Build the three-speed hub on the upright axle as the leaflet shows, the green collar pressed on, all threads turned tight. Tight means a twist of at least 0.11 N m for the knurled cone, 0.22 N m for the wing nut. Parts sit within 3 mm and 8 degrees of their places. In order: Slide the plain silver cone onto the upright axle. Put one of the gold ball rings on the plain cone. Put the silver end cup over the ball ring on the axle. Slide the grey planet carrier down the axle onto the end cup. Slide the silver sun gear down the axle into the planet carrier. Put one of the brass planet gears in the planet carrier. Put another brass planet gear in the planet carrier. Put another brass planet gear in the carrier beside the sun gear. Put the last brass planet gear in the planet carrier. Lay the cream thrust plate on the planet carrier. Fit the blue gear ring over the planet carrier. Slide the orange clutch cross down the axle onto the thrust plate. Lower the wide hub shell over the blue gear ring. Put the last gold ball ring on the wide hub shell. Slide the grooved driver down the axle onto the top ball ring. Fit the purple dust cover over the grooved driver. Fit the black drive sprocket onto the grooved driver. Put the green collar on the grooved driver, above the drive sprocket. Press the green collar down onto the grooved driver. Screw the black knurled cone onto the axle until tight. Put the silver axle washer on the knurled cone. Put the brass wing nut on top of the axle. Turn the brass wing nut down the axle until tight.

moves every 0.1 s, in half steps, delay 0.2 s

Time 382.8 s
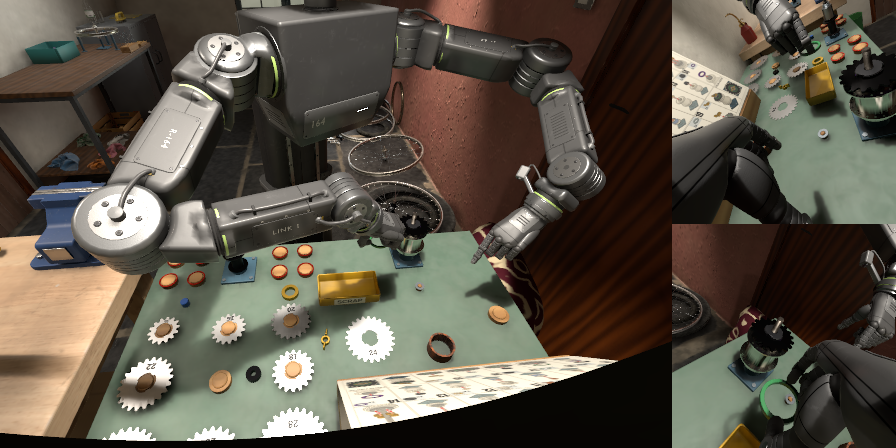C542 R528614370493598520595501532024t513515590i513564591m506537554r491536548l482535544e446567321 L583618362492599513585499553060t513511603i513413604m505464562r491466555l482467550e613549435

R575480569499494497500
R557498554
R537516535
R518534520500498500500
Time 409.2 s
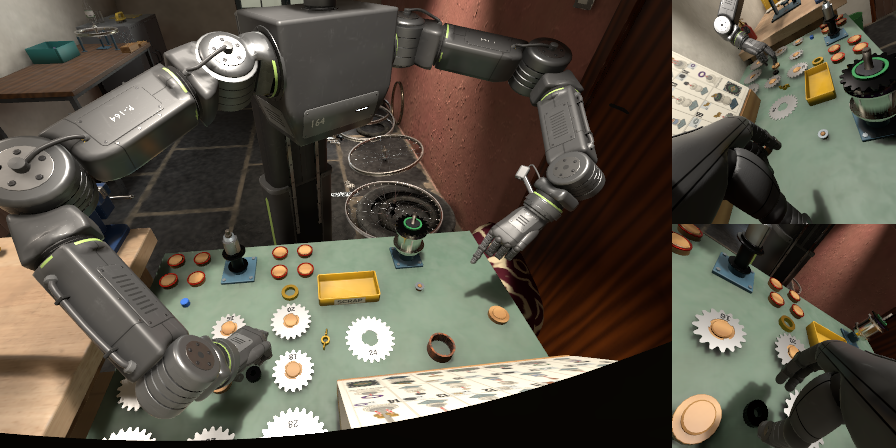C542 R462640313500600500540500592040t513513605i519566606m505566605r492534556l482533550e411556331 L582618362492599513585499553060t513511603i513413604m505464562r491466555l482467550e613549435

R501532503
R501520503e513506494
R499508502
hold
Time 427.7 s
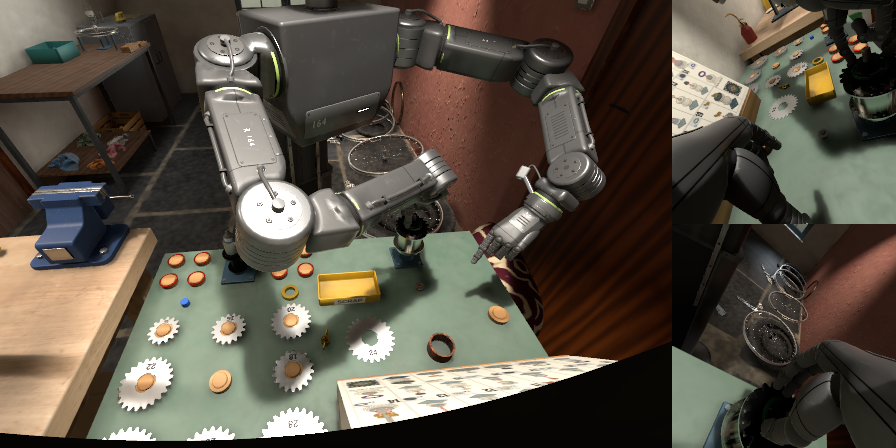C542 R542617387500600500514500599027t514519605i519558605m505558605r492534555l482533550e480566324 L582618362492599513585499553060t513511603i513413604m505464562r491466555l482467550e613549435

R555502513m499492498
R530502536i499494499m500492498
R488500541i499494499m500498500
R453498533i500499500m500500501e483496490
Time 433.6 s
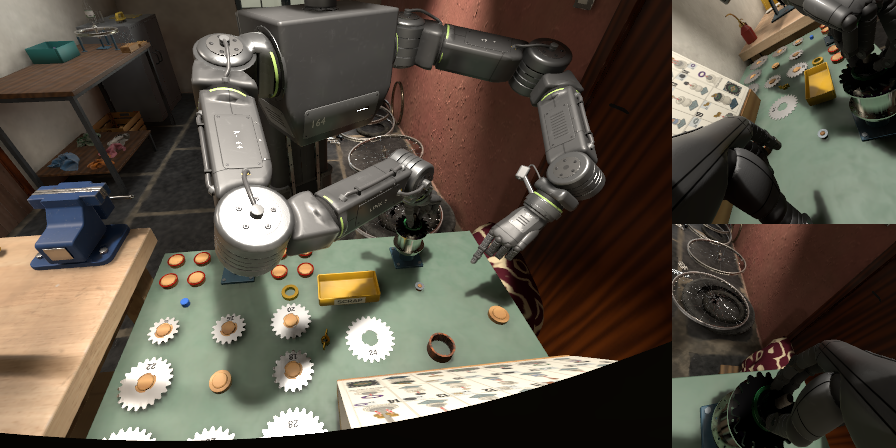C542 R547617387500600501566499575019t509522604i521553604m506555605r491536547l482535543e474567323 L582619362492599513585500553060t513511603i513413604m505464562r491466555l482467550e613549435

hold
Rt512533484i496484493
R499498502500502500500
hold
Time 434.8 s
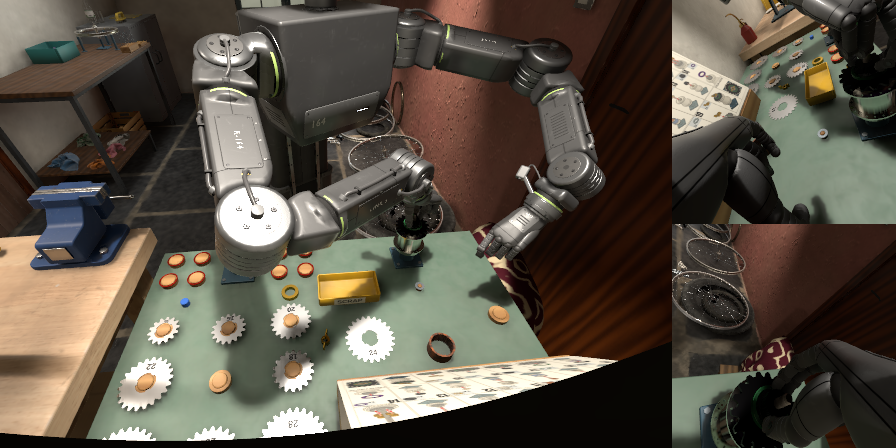C542 R547617387500600501566499575026t511519604i520556605m506558605r491536547l482535543e474567323 L583619362492599513585500553030t513491592i513433592m505464562r491466555l482467550e613549435

Rt501498500m499503500r500498504l500498505 Lt500498499i500502500m500499500
Rr500499505l500499503 Lt500501500m499500500
Rt501501500r500500503l500500503 Lt500497499i500504499m500500499r500500499l500500499
Rr500501503 Lt500497500i500501500m500501500r500500501l500501500
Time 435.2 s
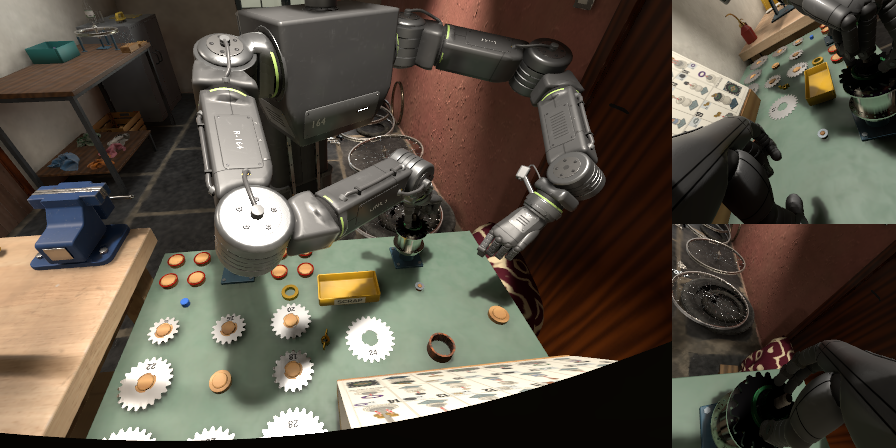C542 R547617387500600501566499575035t512515604i520562605m505562605r491534552l482533547e474567323 L583619362492599513585500553023t513486591i514438591m505463562r491466555l482467550e613549435

Rr500500502 Lt500498500i500502500r500499500
Rl501500501 Li500499501m500500501r500500501
R497488501 L493500500500502500500i500501500
R495470497r500500501 L486504501498504499500t501499500i500499500
R490456485500502500500l500500501 L475510499497508498500i500499500
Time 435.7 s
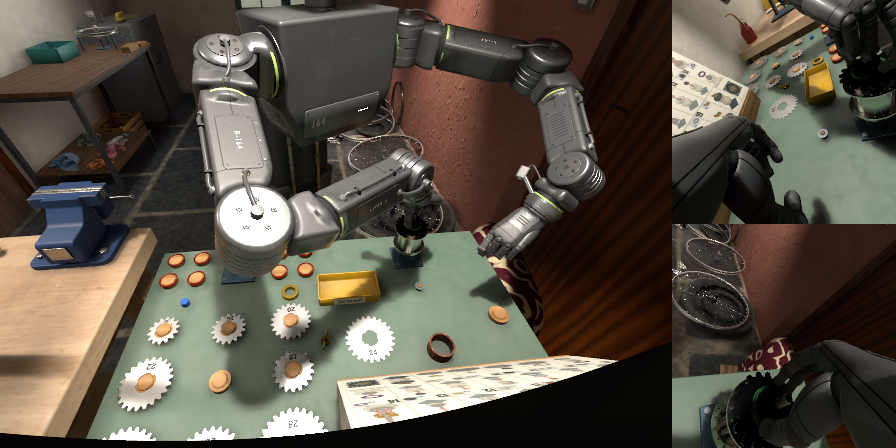C542 R547617387500600501566499575034t512516604i520562605m505562605r491534555l482533549e474567323 L583619362492599513585500553020t513484591i514439592m505464562r492466556l482468550e613549435

R482450467500506500500 L465516501497512498500t500499500
R471458442500512500500t500503500i499499500m500499500l500499501 L453520501495516497500
R460472414500520500500t501515497i499494499m500493498r500500498l500500499 L444524500495520497500
R447492395499528502500t500504500i500499500m500498500r500499500l501500500e395472478 L440528500493522496500
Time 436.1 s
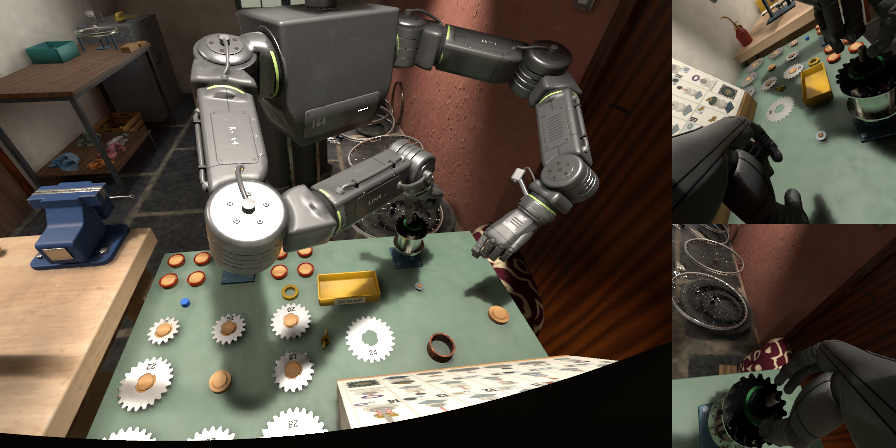C542 R546611384500600501567499574034t512516604i520562605m505562605r491534556l482533550e472564321 L580620362494599512587500549019t514483591i514439591m505464563r492466556l482468550e613550434

R443508384499532502500t501515496i499492499m500492498r500500498l501500499e383476486 L436530500492524498500
R442520381500534500500t500493501i500502501m500502501r500500501l500500501e385480496 L436532500492524498500
R443528379500534500500m500503501e389488505 L435532501492524498500
R442532381499534502500l500500501 L437530501490524497500
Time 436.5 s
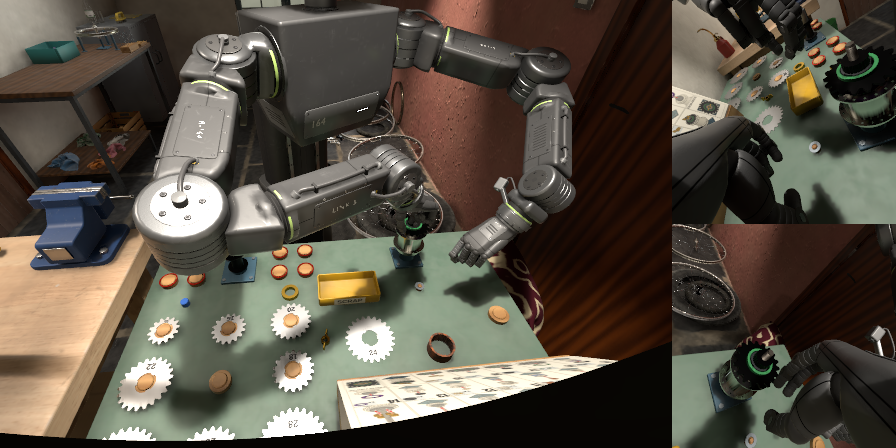C542 R537609365500600501579500561016t513528602i519557604m505556604r491534554l482533549e450558317 L568626362497600509593500536019t514483591i514438591m505464563r492466556l482468550e611554429

R443536384497534501500 L437530501492524498500
R449534396497532501500 L442530501492522498500e481518466
R457530415498526499500 L451530501494518499500e482516471
R471522442500518500500 L462528501494516499500
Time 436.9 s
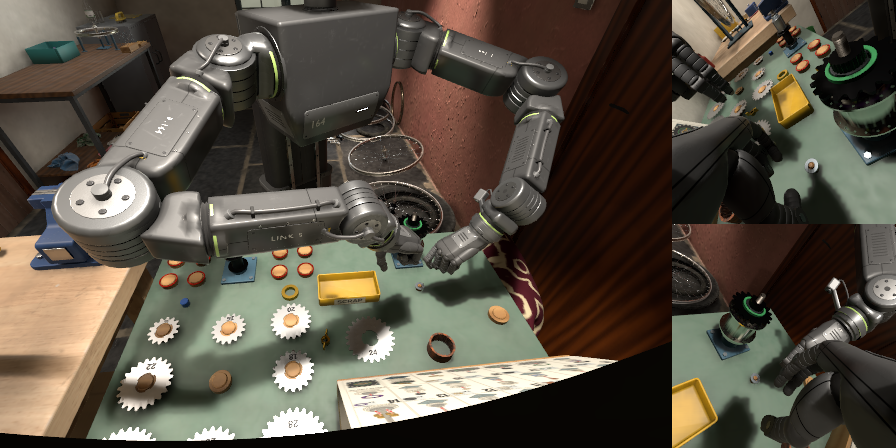C542 R528614347500600501589500546030t513518604i520561605m505561605r491534556l482533550e437557319 L559631362499600505597500524019t514483591i514438591m505464563r492466556l482468550e608557425

R485512470 L476526502496512500500
R494504490499504502500 L487518502496508500500
L494510503
hold
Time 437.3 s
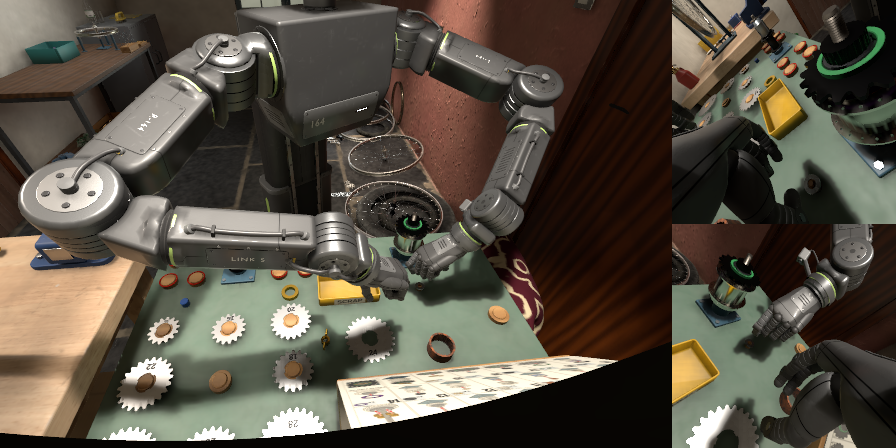C542 R522618335501600501594499535030t513518604i520561605m505561605r491534556l482533550e429556321 L552636361500600501599499514019t514483591i514438591m505464563r492466556l482468550e605559420

R500498504
hold
hold
hold
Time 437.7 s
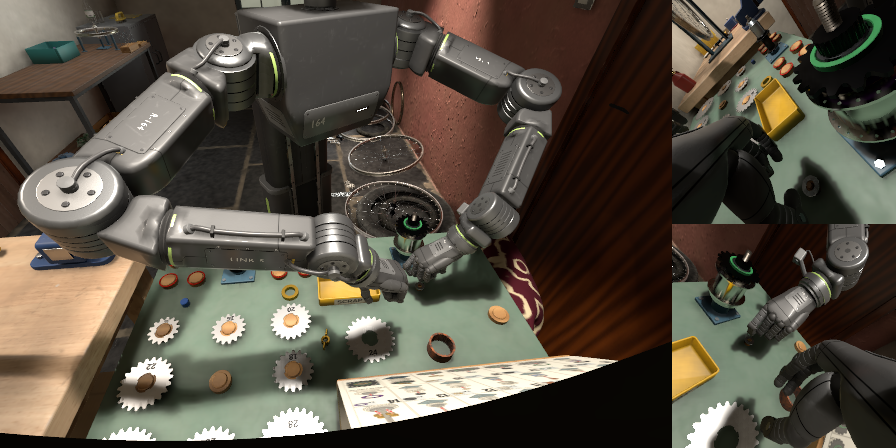C542 R522618334500600500594500534030t513518604i520561605m505561605r491534556l482533550e429556321 L551638361500600500599500512019t514483591i514438591m505464563r492466556l482468550e605560420

hold
R502498504
R504498505
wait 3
L499518502500502500500
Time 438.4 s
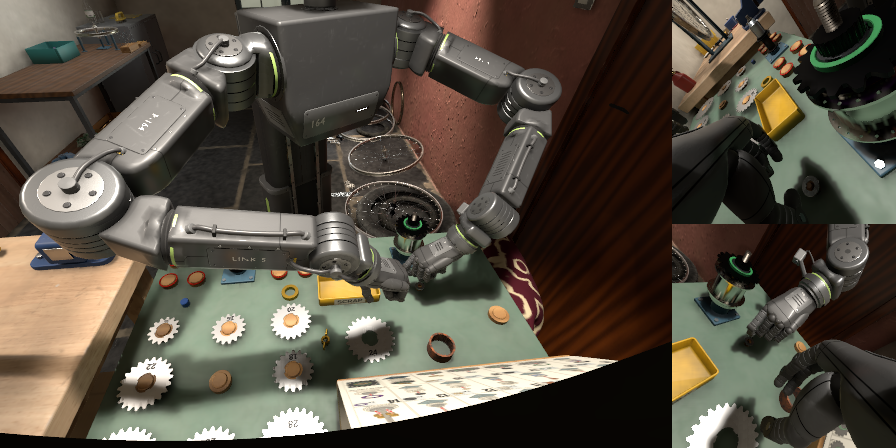C542 R522618335500600500594500534030t513518604i520561605m505561605r491534556l482533550e429556321 L551638361500600500599500512019t514483591i514438591m505464563r492466556l482468550e605560420

L499538502
L499548502
L499546502
L498540503
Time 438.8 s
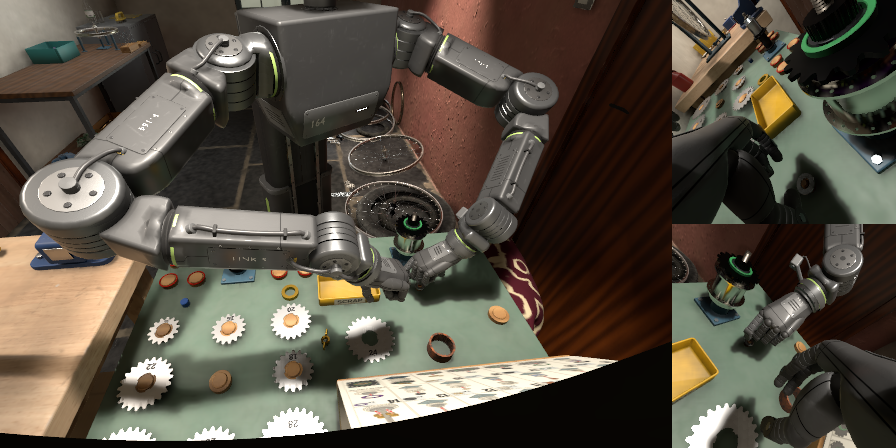C542 R522618335500600500594500534030t513518604i520561605m505561605r491534556l482533550e429556321 L551643361500600500599500511019t514483591i514438591m505464563r492466556l482468550e603564419

L500532504
L501520503
hold
hold
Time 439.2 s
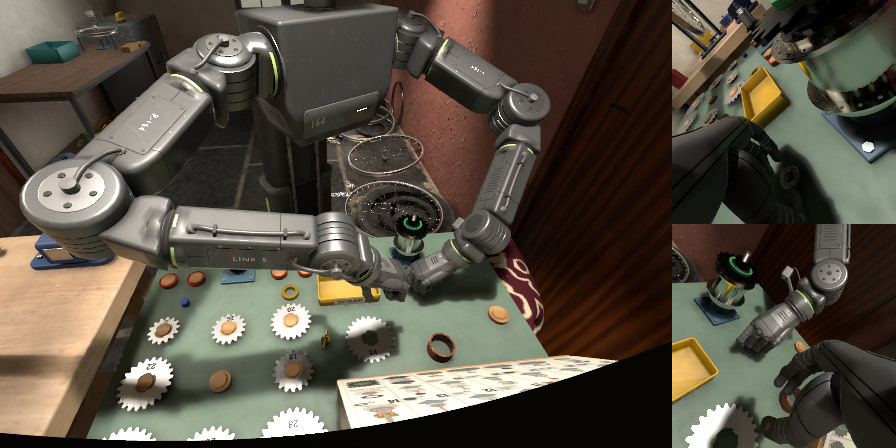C542 R522618335500600500594500534030t513518604i520561605m505561605r491534556l482533550e429556321 L551649361500600500599500511019t514483591i514438591m505464563r492466556l482468550e602568419

Lt500497500i500503500
Lt501495500i501505500
hold
Li501505500
Lt500498500i500505500
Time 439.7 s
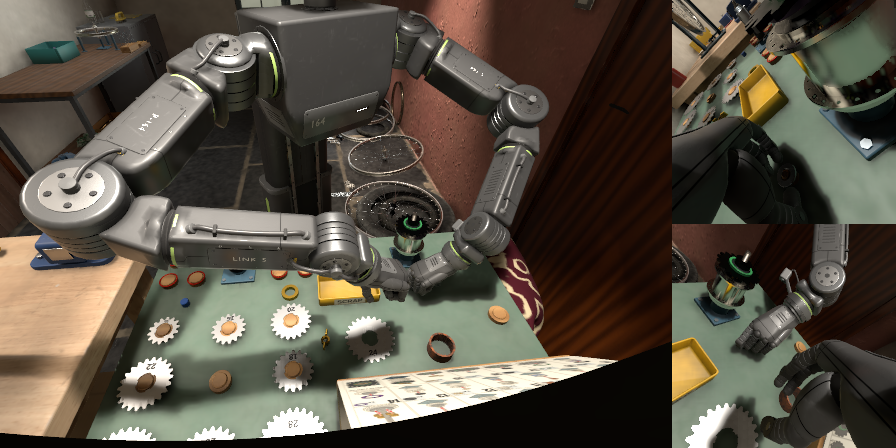C542 R522618335500600500594500534030t513518604i520561605m505561605r491534556l482533550e429556321 L551649361500600500599500511014t514480591i514442591m505464563r492466556l482468550e601568419

Li500505500
Lt500498500i500503500
Lt500497500i500499500
Lt500500499i500502499r500500499
